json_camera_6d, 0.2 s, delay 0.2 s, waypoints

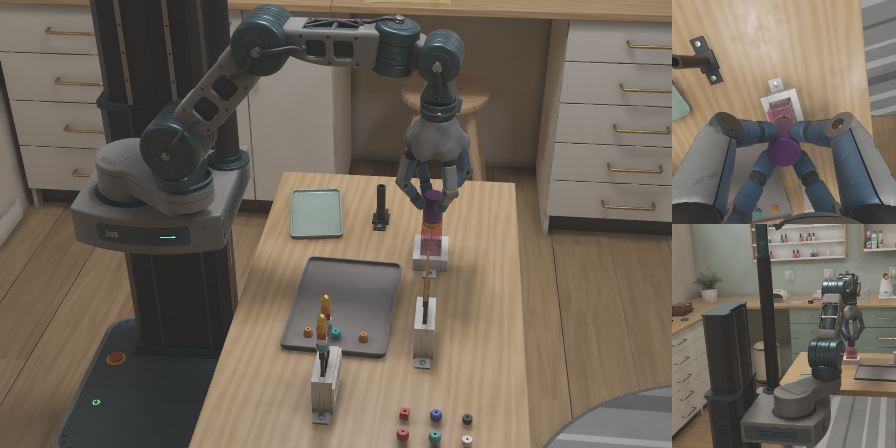R 169 -46 1647, 1 84 55, 36 51 -78, 28, tips 0 -23 157, 23 0 157, 0 24 157, -24 0 157. Base. Camera 1791, -2 -84 -54
{"arm": {"position": [0.169, -0.046, 1.647], "rotation": [0.934, -0.206, 0.293, 0.358, 0.506, -0.784], "gripper": 0.028, "thumb": [0.000, -0.023, 0.157], "index": [0.023, 0.000, 0.157], "middle": [0.000, 0.024, 0.157], "ring": [-0.024, 0.000, 0.157]}, "base": [0.000, 0.000, 0.000]}

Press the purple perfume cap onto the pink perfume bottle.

{"arm": {"position": [0.169, -0.043, 1.650], "rotation": [0.932, -0.215, 0.291, 0.361, 0.501, -0.787], "gripper": 0.014, "thumb": [0.000, -0.004, 0.148], "index": [-0.004, 0.000, 0.141], "middle": [-0.001, -0.005, 0.140], "ring": [0.005, 0.000, 0.141]}, "base": [0.000, 0.000, 0.000]}
